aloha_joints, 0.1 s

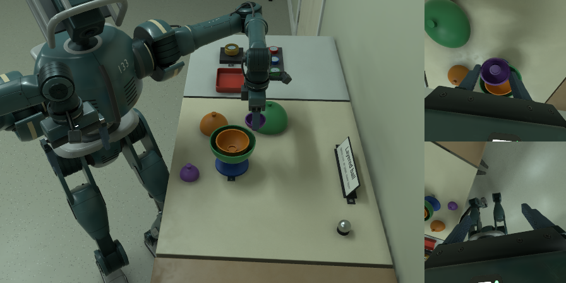R joints 135 46 -98 119 -50 97 -107, 314 -159 338, 0 0 -100, 0 -100 0, 110. L joints 114 86 -104 126 -84 97 -90, 331 363 177, 1 1 -100, 76 -65 0, 63. Torso joints 359. Base. Camera 1031 -317 1039, -57 42 -70, 61 80 -2
[1.984, 1.504, -1.810, 2.202, -1.464, 1.694, -1.572, 0.57, 2.362, 0.802, -1.703, 2.070, -0.880, 1.697, -1.867, 1.00, 0.359, 0.000, 0.000, 0.000]

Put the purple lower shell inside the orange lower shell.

[2.121, 1.418, -1.985, 2.308, -1.432, 1.614, -1.398, 0.52, 2.363, 0.802, -1.703, 2.068, -0.879, 1.699, -1.868, 1.00, 0.358, 0.000, 0.000, 0.000]
